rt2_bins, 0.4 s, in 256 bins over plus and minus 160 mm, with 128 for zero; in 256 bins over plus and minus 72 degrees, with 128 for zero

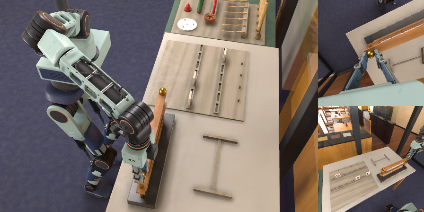R 404 -462 209, 0 0 -100, 14 99 0, 26. Base. Camera 565 -934 1145, -14 62 -77, 98 22 0

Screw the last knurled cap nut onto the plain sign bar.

0 127 126 128 128 128 43 254 128 128 128
